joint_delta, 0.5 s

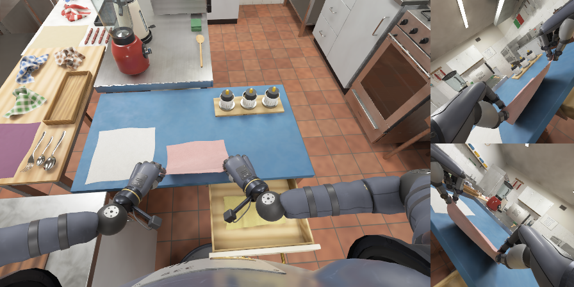R joints 36 45 -99 116 -42 -58 99, 411 -69 975, 45 19 -87, 80 34 49, 0, tips 14 39 126, 17 51 126, 7 45 63, -10 43 56, -22 42 51. L joints 24 58 -84 118 -49 -43 102, 412 145 975, 45 -20 -87, -79 36 -49, 0, tips 15 -39 125, 17 -52 126, 6 -45 63, -10 -43 56, -22 -42 51. Torso joints 913. Base. Head -5 58. Camera 119 -6 1610, 53 -5 -85, -9 -100 0

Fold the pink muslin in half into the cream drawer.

R629560503616774496362500t502514496i502488496m500500500r500500500l500500500 L653506470611858447258500t501490497i501510496m500500501r500500500l501501501 B500500500
